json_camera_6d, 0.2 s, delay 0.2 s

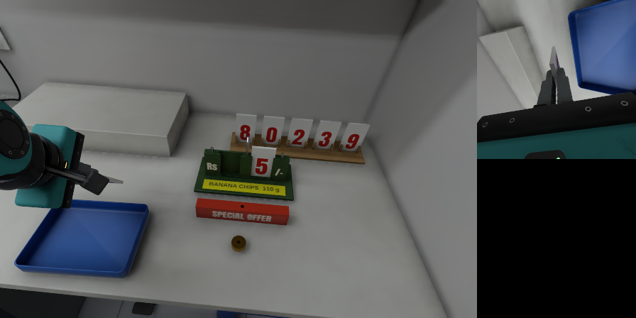R -265 30 461, -3 20 98, -8 98 -20, 5. Camera 497, 4 -72 -69
{"arm": {"position": [-0.265, 0.030, 0.461], "rotation": [0.997, 0.082, 0.017, -0.077, 0.977, -0.198], "gripper": 0.005}}

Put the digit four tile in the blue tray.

{"arm": {"position": [-0.304, 0.062, 0.462], "rotation": [0.998, 0.066, -0.007, -0.066, 0.985, -0.162], "gripper": 0.000}}
